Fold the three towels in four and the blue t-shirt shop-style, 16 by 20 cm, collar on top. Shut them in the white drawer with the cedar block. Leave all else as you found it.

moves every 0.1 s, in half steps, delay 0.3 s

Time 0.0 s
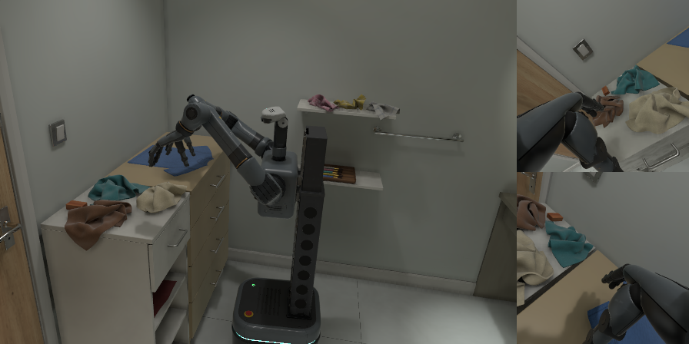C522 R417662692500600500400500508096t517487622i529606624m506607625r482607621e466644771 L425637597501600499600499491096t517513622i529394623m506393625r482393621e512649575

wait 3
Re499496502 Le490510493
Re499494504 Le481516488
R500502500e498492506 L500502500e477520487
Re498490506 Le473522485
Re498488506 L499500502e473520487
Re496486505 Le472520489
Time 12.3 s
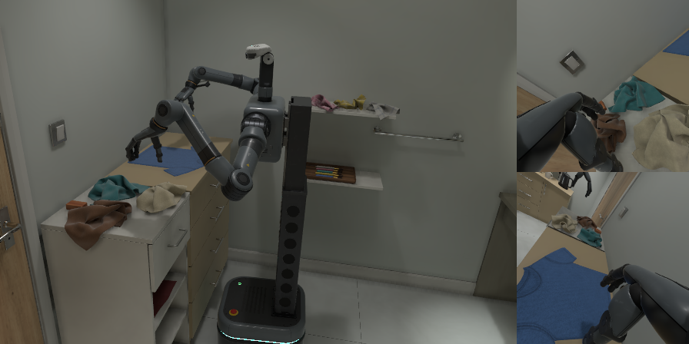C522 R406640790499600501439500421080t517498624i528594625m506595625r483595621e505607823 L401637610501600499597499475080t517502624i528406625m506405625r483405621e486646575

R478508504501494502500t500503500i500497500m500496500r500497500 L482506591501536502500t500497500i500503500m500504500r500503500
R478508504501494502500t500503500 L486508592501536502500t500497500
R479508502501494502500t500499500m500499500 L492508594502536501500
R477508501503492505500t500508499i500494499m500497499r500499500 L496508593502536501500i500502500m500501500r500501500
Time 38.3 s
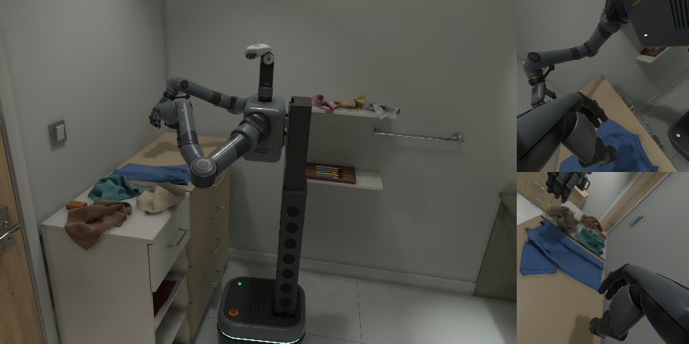C522 R381650762487599506453500412044t517517623i526577624m506577625r485577621e472632812 L422650682501600509483509402044t517483624i526423624m506423625r485423621e455641587

R449526447501490504500t500493502i500501501m500500501 L490526574t499508501i500498500m500500501
R453530450499490504500t500494501 L490530572499500502500i500499500
R456532453499488504500 L490534566499500502500
R459536456501488504500m500501500 L490536560498498501500m500499500
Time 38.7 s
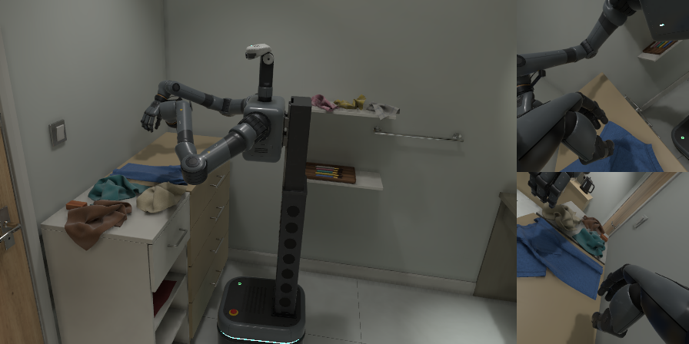C522 R370653752486599506460500408030t517526622i526572624m506573624r485574621e462634805 L419654697502600507483507402030t517474623i526428625m506427624r485426621e446642597

R460540459501490504500 L489540555
R464542462500490506500 L491544550
R469544465501488504500 L493544544499500502500
R473546471501490504500 L495546538498500501500
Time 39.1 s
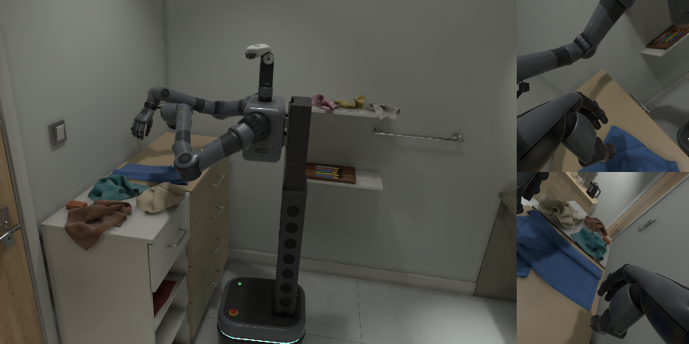C522 R361661741483599505468499405036t517521624i526573625m506573625r485574621e453636795 L417661711501600505483505402036t516480623i526427625m506427625r485426621e439644608

R477548474499492504500 L494548532
R477554478499494502500 L496554528498500501500
R479560479499496502500 L497560524
R484560483499496502500 L497560518
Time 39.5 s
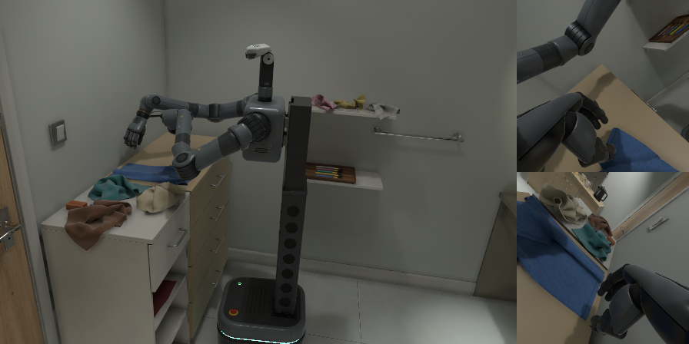C522 R353671733480598503476499403036t517520623i526573625m506574625r485574621e448638786 L415671721501600503483503401037t516480623i526427625m506427625r485426621e437647616

R489554488 L496556511499500502500
R492542491 L500544508
R495530496502498501500 L500530506
R498514499
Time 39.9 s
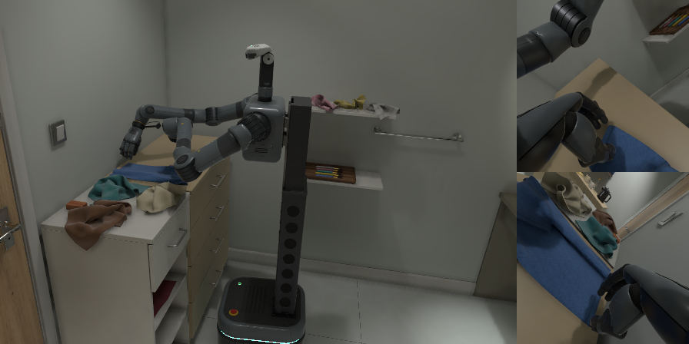C522 R349682729479598502480498402036t517520623i526573625m506574625r485574621e445641778 L414682726501600502483502401037t516480623i526427625m506427625r485426621e438651621

L500504500
L500500500500500500500
hold
hold
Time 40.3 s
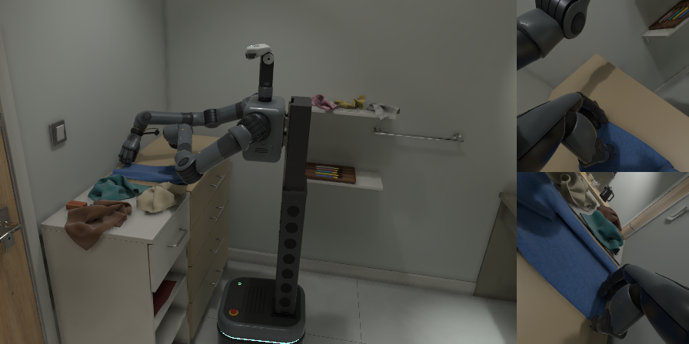C522 R347690728479598502481498402036t517520623i526573625m506574625r485574621e444642775 L414690728500600501483501401037t516480623i526427625m506427625r485426621e439654622

R500504500 L500502500
R500506500 L500506500
R500506500 L502508499
R498506499 L502506501
R498508499 L500506500
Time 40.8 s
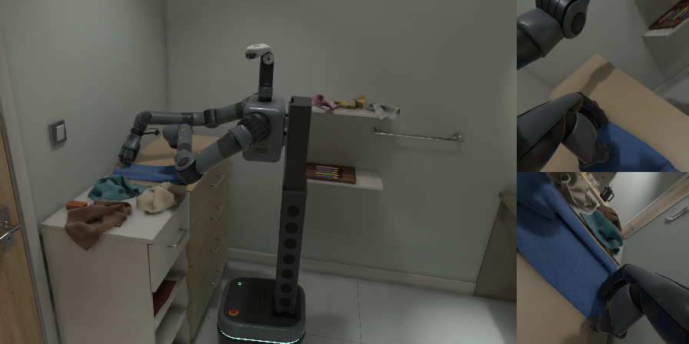C522 R347690728479598502481498402036t517520623i526573625m506574625r485574621e444642775 L414690728500600501483501401037t516480623i526427625m506427625r485426621e439654622

R498508499i500501500 L500508500
Lt501499500
R499508502i500502500
R499510502500500500500 L498510499
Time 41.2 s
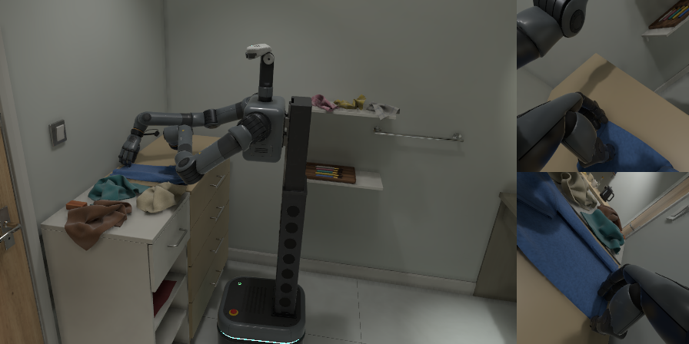C522 R347691727479598502481498402036t517520623i526572625m506574625r485574621e444642774 L414692728500600501483501401037t516480623i526427625m506427625r485426621e439654622

Ri500503500
hold
Ri500503500
Ri500503501 Lt501499501
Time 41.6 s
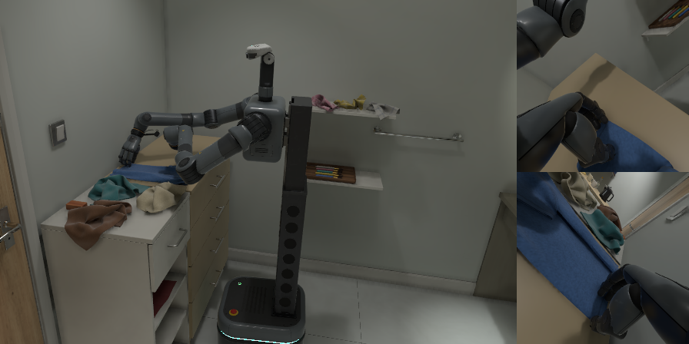C522 R347692727479598501481497402036t517520623i526571624m506574625r485574621e444643774 L414692728500600501483501401037t516480623i526427625m506427624r485426621e439654622

R497508503i500503501
Ri500503501
Lt502499500
hold
Rt500503500i500499500m500496499r500497500 Lt501495500i500503500m500502500r500503500
Rt500505500i500496500m500494500r500495500 L500508500t500494500i500505500m500505500r500505500
R498510501r500495500 Lr500505500
Rt500504500i500496500m500495500r500495500 Lt500494500i500505500m500505500r500505500
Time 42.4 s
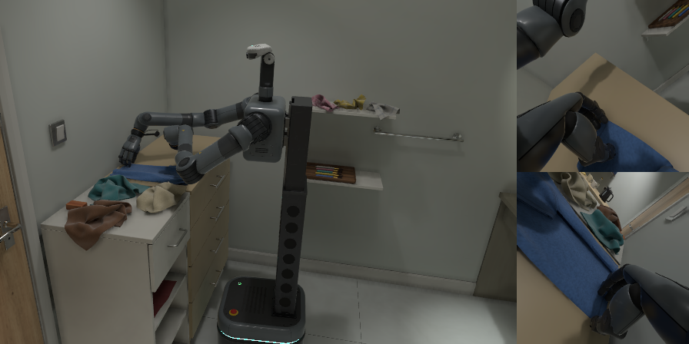C522 R347692727479598501482497402037t517520623i526573625m506574625r485574621e444643774 L414692728500600501483501401037t517480624i526427625m506427624r485426621e439654622

Rt500504500i500496500m500494500r500495500 L498508499t500494500i500505500m500505500r500506500
Rt500504500i500496500r500495500 Li500505500r500505500
Rt500504500i500496500m500495500r500495500 Lt501494499i500505500m500504500r500506500
Rt500504500i500496500m500494500r500495500 Lt501494499i500505500m500504500r500506500
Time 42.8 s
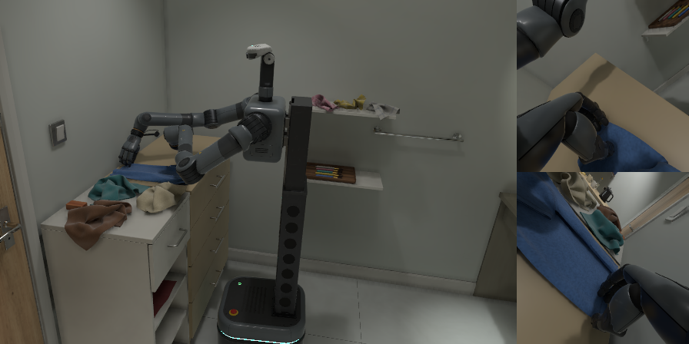C522 R347692727478598501482497402028t517525623i526570624m506568625r486568621e444643774 L414692728500600501483501401027t516475624i525432625m506432624r486432621e439654622

R498512506t500504500i500496500r500495500 L498510499t501494500i499505500m500504501r501506500
Rt500504500i500495500m500494500r500495500 Li499506500m500504500r501506500
Rt500504500m500494500r500495500 Lt500496500i499506500m500505500r501506500
Rt500504500i500495500m500494500r500495500 Lt500494500i499506500m500505500r501506500
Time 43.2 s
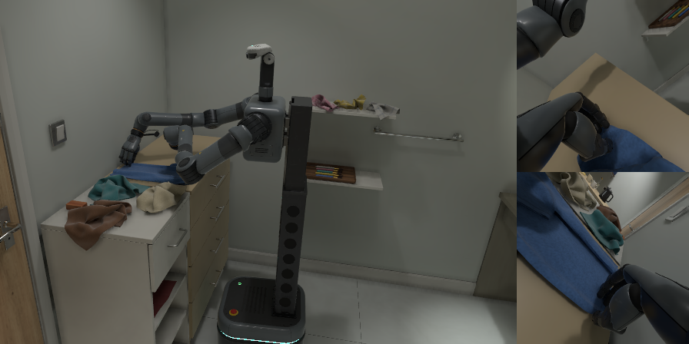C522 R347692727478598501482497402019t517529624i525567625m506562625r486563621e444643774 L414692728500600501483501401017t516471624i525437625m506437624r486438621e439654622

Rt500505500i500495500m500494500r500495500 Lt500494500i499506500r501506500
R500512506t500505500i500495500m500494500r500494500 L499508502t500494499i499506499m500505500r501506499
Rt500505500i499494500r501494500 Lt501493499i499507498m500505500
Rt500505500i499494500m500497499 Lt501495499m500505500
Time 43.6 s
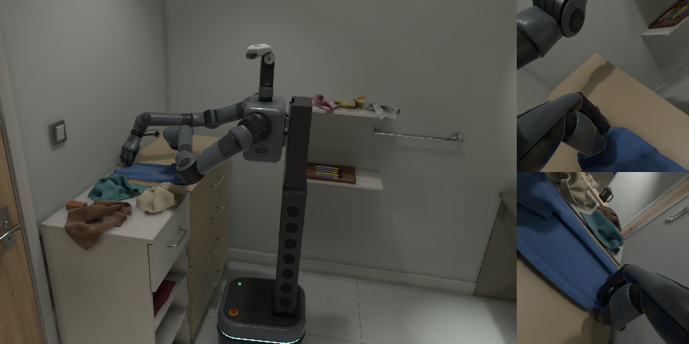C522 R347692727478598501482497402008t517534624i525563625m506554625r487556621e444643774 L414692727500600501483501401005t516465624i524445625m506443624r487446621e439654622

Rt500506500i500499500 Lt501497499i500503499m500505500r500501500
Rt500507499i500500499 Lt501490497i500505498m500502499
R498512506t500508499r500499500 L496510499t503475490i499514494m500506496
Rt501510497i499492498m500497499 Lt506462481i498521490m500509494
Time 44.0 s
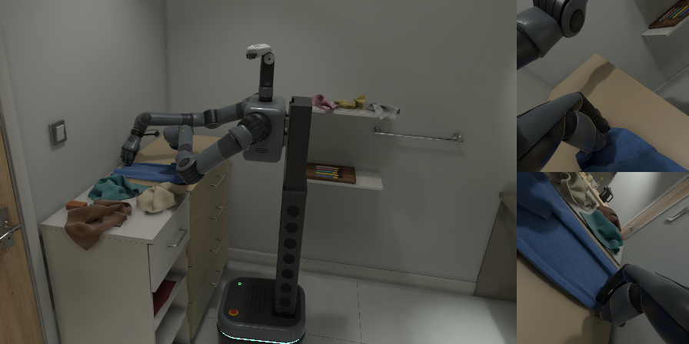C522 R347691727478598501482497402000t516537624i525559626m506549626r487549621e444643774 L414692728500600501483501401000t516463624i524448625m506448625r487452621e439654622

Rt503523490i499483495m500493496 Lt507459478i498524488m500511494
Rt506535480i498476490m500488493
Rt507537477i498475488m500487492
Rt506536478m500488493
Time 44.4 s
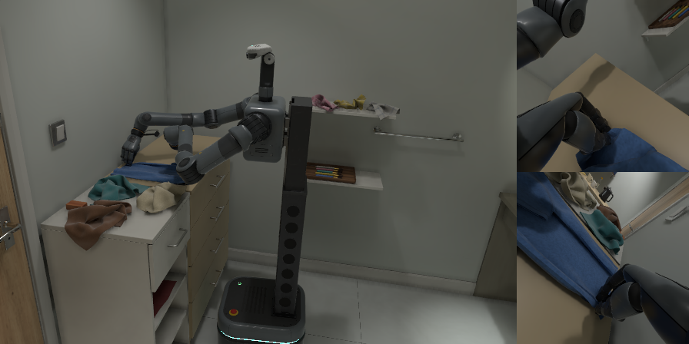C522 R347691727478598501481497402000t516542624i525559625m506548625r487548621e444643774 L414692728500600501483501401000t516462624i524449625m506448624r487452621e439654622

Rt506534479
Rt506530482i498480490
R499512504
hold
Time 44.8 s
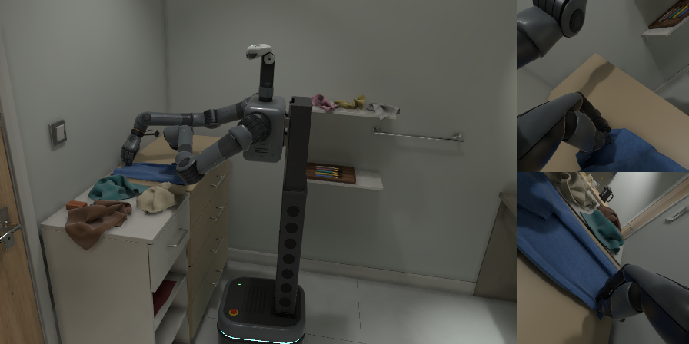C522 R347691727478598501481497402000t516547622i524557625m506548625r487547621e444643774 L414692728500600501483501401000t516461624i524449625m506448625r487452621e439654622

L498510499
Rt506530481
hold
R499510504
hold
R497512503
L498508499
hold
R498510501
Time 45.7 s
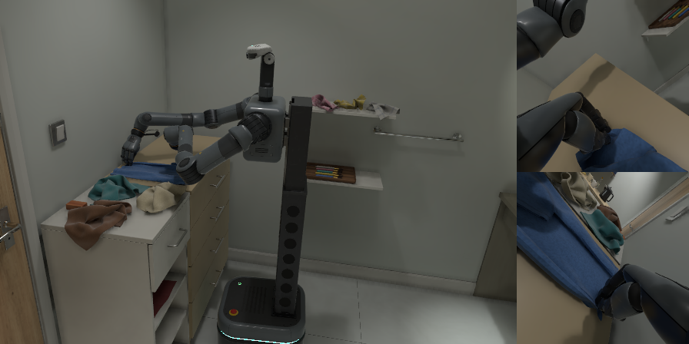C522 R347692727478598501481497402000t516550621i524554624m506548625r487547621e444643774 L414692728500600501483501401000t516461624i524449625m506448625r487452621e439654622

hold
L498510499
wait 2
R498508506 L498498501
R500502508 L498486501
R501496511 L498468501498500499500
R504488514 L499454502
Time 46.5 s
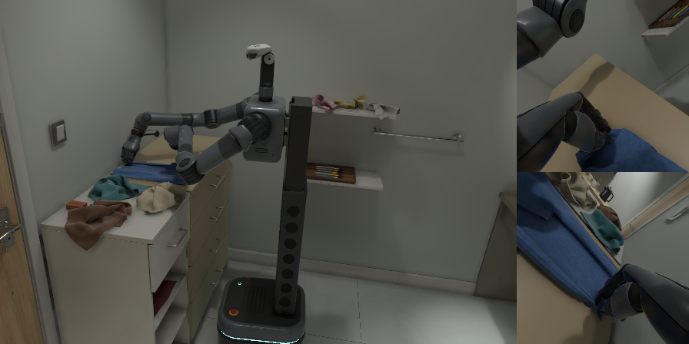C522 R347692727479598501481497402000t516550621i524554624m506548625r487547621e444643774 L414692728500600501483501401000t516461624i524449625m506448625r487452621e439654622

R505478512 L502446501
R505472510499500502500 L502442501
R503472509 L500442500
R502472507 L498442499
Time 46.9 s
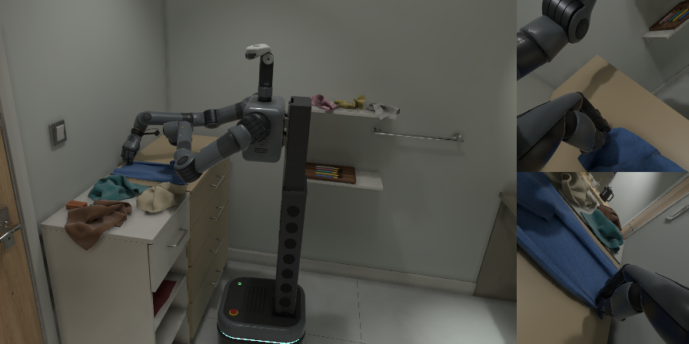C522 R347690729479598502481498402000t516550621i524554625m506548625r487547621e444643776 L414686728500600500483500401000t516461624i524449625m506448625r487452621e437652622

R503468505 L498444501498500499500
R503468503 L500444500
R503468503 L502444501
R502464501498500501500 L502442501
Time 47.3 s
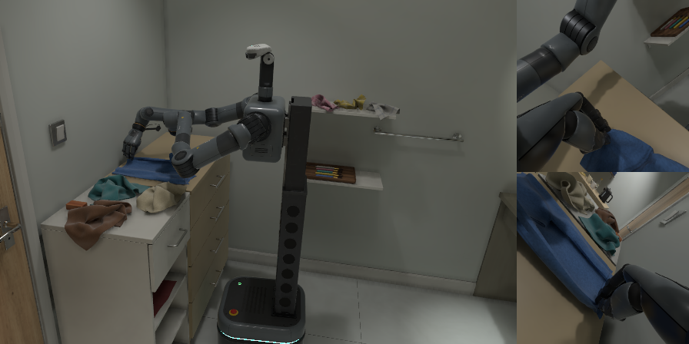C522 R348684731478598502481497402000t516550621i524554625m506548625r487547621e445641778 L414673728500600500483500401000t515461624i524449625m506448625r487452621e434647623

R501462498497500503500 L501444498501500498500
R501460498497502503500 L499444496
R501456496497502503500 L497444489
R502452492497500503500 L498444487502500499500
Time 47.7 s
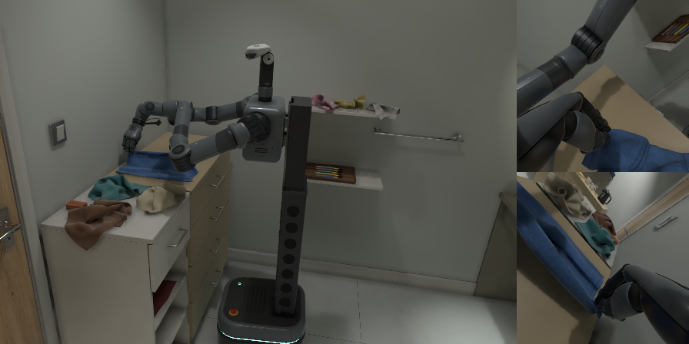C522 R349677732478597501481497402000t516550621i524554625m506548625r487547621e445639780 L414660728500600500483500401000t515461624i524449625m506448625r487452621e431642625

R501448490497500503500 L499444483
R499446489497500503500 L498444480502500501500
R499446489497500503500 L496444478502500501500
R499446489497502503500 L497446476
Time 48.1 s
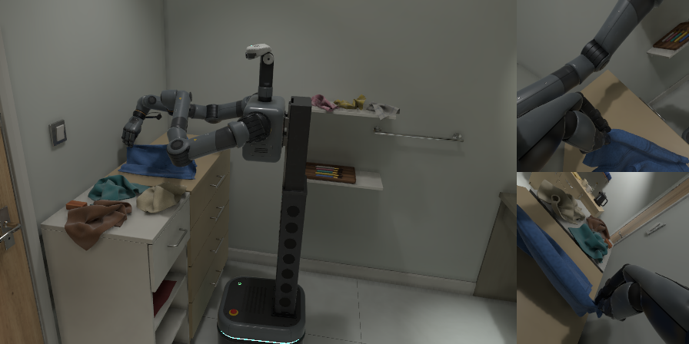C522 R349667731475597499481494402000t516550621i524554625m506548625r487547621e445637782 L413648726501600501483501401000t515461624i524449625m506448625r487452621e429637625

R500444487495502503500 L498446474501500498500
R500444485 L496446474502500499500
R499446483497500503500e490474497 L496446474
R499446483497500503500 L496448472
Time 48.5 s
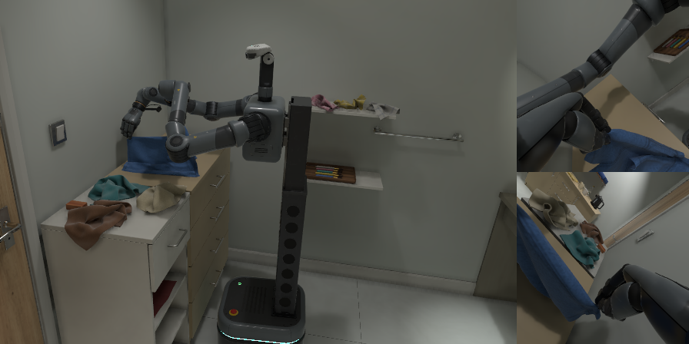C522 R348657729473596497480492402000t516550621i524554625m506548625r487547621e444633782 L413637722501600502483502401000t515461624i524449625m506448625r487452621e428632623

R498450485497500503500 L496450472502500499500
R499452483497502503500 L496452472
R500454481496502505500 L496452472
R498454479494502505500 L496454472502500499500
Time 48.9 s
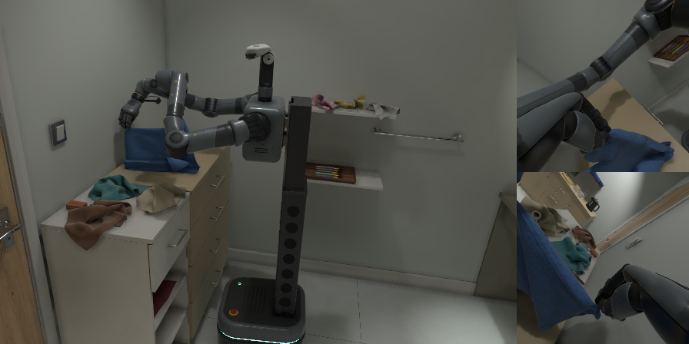C522 R348645725471595495480488403000t516550621i524554625m506548625r487547621e442628781 L412625716501600503483504401000t515461624i524449625m506448625r487452621e428627621

R497454476494502505500 L497454470
R498456472 L495454467502500499500
R497458468497502503500t502508496i499492497m500498498r500504500 L494456465504500499500
R496458465496502505500t501504497i500494498m500500498 L495456463
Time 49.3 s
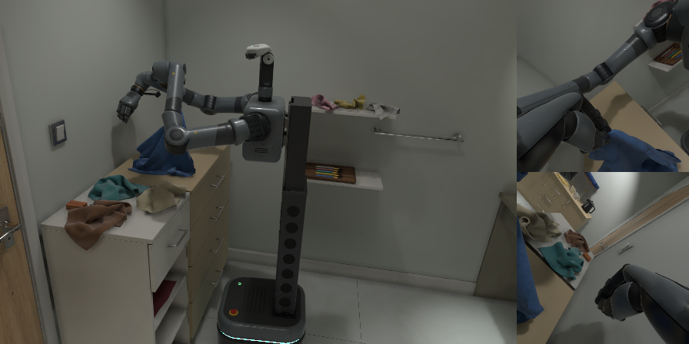C522 R347633721468594492479485403000t516550621i524554625m506548625r487547621e441625780 L411614709502600506483506402000t515461624i524449625m506448625r487452621e428623619

R495458461494502505500t501502498i500495499m500500499 L495456461502500501500
R496458459494502505500t501505496i499494497 L495458461502500499500
R496458459496502505500t499497500i500498499m500501501 L496458459502500499500
R495462456496502505500t499495500i500500499m500502501 L495458456502500499500
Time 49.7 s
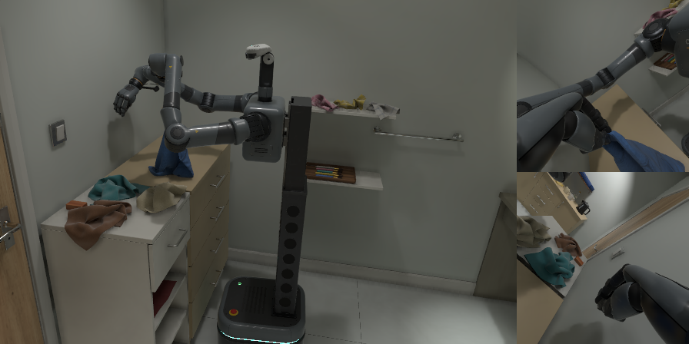C522 R346623714465593490478481404000t516549621i524555625m506549624r487550621e439621776 L410604702502600508483508402000t515461624i524449625m506448625r487452621e428619617

R494460452494502505500i500500501 L495460456e507474477
R494462450494502505500m500503502e495490484 L495462456502500501500e516464463
R495466455496502505500i500499500e493476475 L496466457504500499500e517470465
R495472461 L497470463
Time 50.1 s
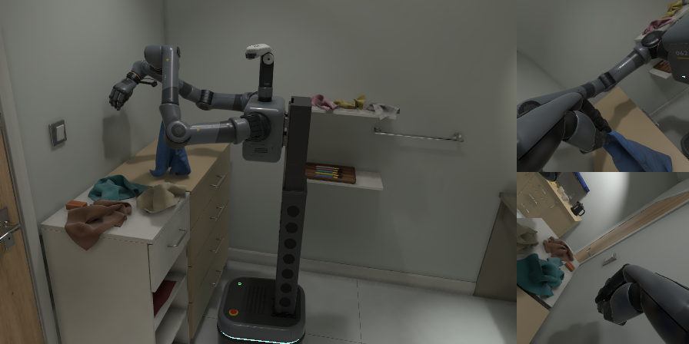C522 R345614705462591487477477405000t517547620i524556625m506549624r487551621e436616770 L409594693503599510483511402000t515461624i524449625m506448625r487452621e429615614

R497476470497500503500 L496478472
R498486480m500501500 L497486482500500500500
R498492493i500499500 L498492493
hold
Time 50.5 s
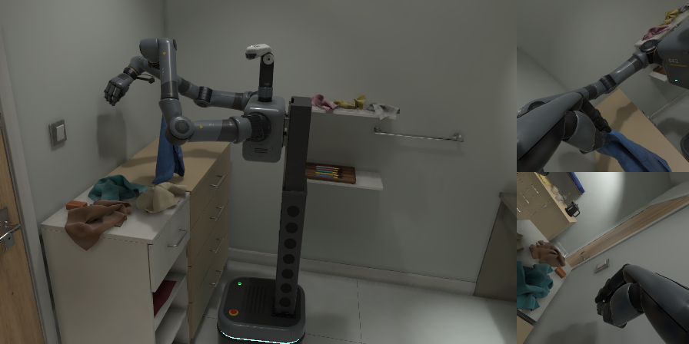C522 R344608696459590485477474406000t517545620i524556626m506551626r487551621e435611764 L408588685503599513484513402000t515461624i524450625m506448625r487452621e432609608

hold
L502500501
Rt499499501i500498499
hold
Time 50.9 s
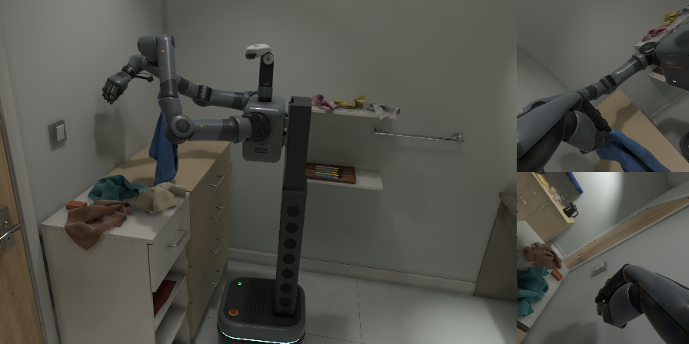C522 R343605692458590484477473406000t517545620i524556626m506552626r487551621e434610762 L407585681503599513484513402000t515461624i524450625m506448625r487452621e432608607

hold
hold
hold
hold
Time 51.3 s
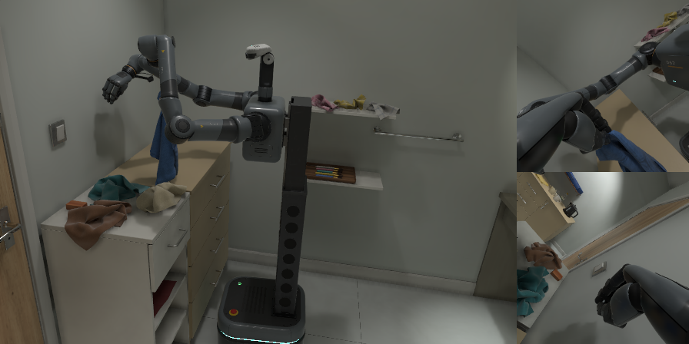C522 R343605692458589484477473406000t516544621i524555625m506552626r487551621e434610762 L407585681503599513483513402000t515461624i524450625m506448625r487452621e432608607

Rm500499500
hold
hold
Ri500498499m500500499
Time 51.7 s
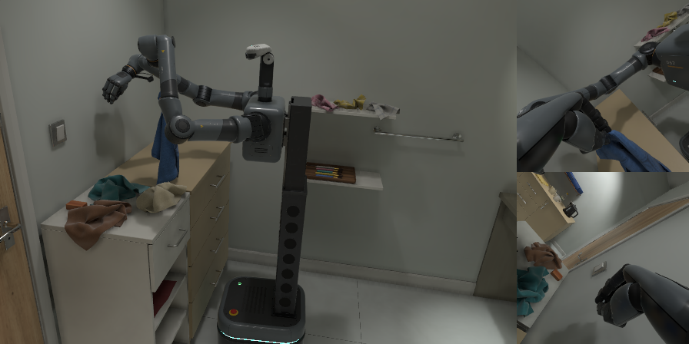C522 R343605692458589484477473406000t516544621i524555625m506552626r487551621e434610762 L407585681503599513483513402000t515461624i524450625m506448625r487452621e432608607

hold
hold
Rt499500501
Ri500498500m500499500
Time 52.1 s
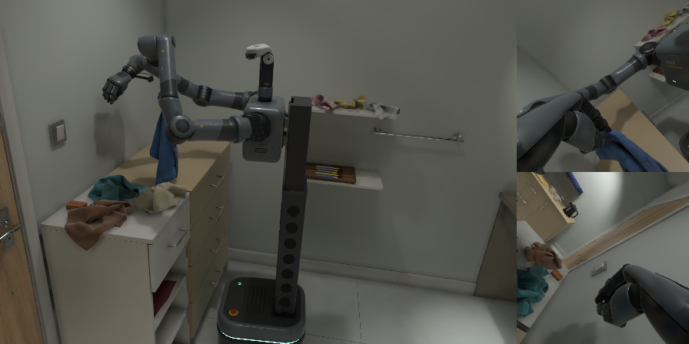C522 R343605692458589484477473406000t516544621i524555625m506551626r487551621e434610762 L407585681503599513483513402000t515461624i524450625m506448625r487452621e432608607

hold
hold
Ri500497499
hold
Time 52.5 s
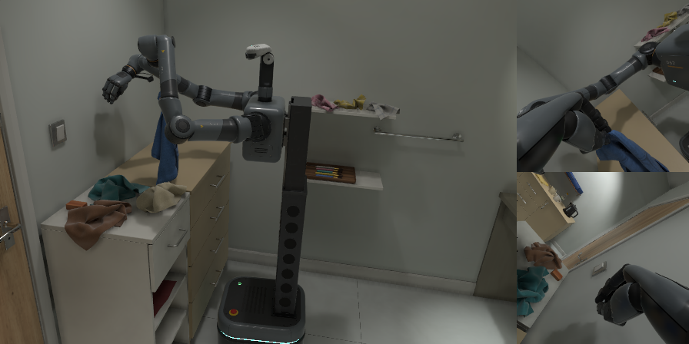C522 R343605692458589484477473406000t516545621i524556625m506552625r487551621e434610762 L407585681503599513483513402000t515461624i524450625m506448625r487452621e432608607

hold
hold
hold
hold
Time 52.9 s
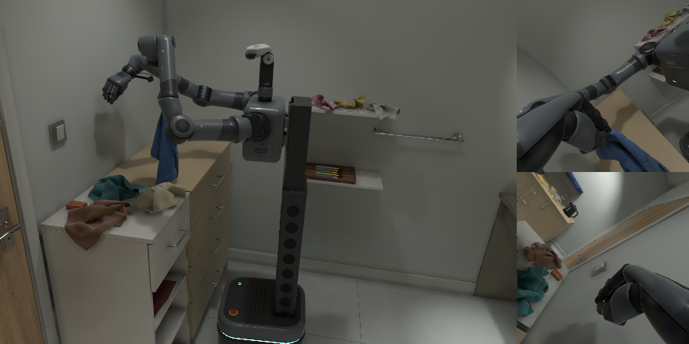C522 R343605692458589484477473406000t516545622i524555625m506552626r487551621e434610762 L407585681503599513483513402000t515461624i524450625m506448625r487452621e432608607

hold
hold
hold
hold
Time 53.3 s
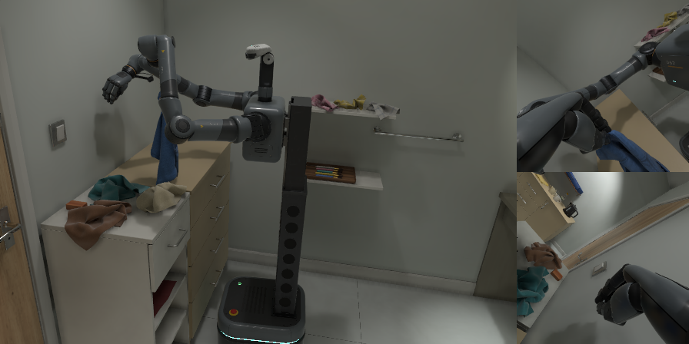C522 R343605692458589484477473406000t516545622i524555625m506552626r487551621e434610762 L407585681503599513483513402000t515461624i524450625m506448625r487452621e432608607

hold
hold
hold
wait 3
R501500502
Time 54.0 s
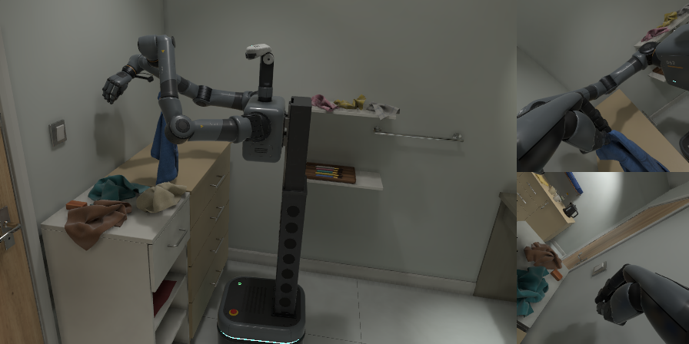C522 R343605692458589484477473406000t516545622i524555625m506552626r487551621e434610762 L407585681503599513483513402000t515461624i524450625m506448625r487452621e432608607

R503502511501500498500t499495501i500501500m500504501r500504500 L502498501
R506504521500500494500t498480502i501514501m500517502r499516502 L501494502500502500500
R511506533499498489500t498465501i502523501m500528502r498527501 L503492505500504500500
R514508544500496487500t500466500i502524500m500527500r497528499 L504492507500504500500e499486502
R516512549500496485500t501478499i502519499m500515498 L505490510500504500500e502482499
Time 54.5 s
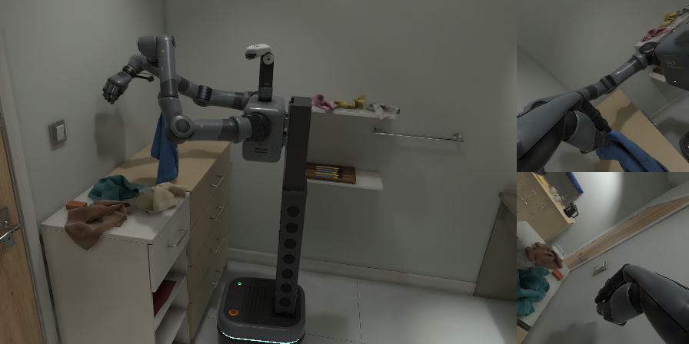C522 R344605693459590484477473406000t516543622i524556625m506554626r487554621e434610763 L407585681503599513483513402000t515461624i524450625m506448625r487452621e432608607

R521512548501496484500m500510498r499510499 L507490511502506501500e502482499
R521512546501496484500t501498500m500505498 L509490511502506501500e502488501
R522512544501496484500r500502500 L509490511500504500500
R522514542501496484500 L510490514500504500500
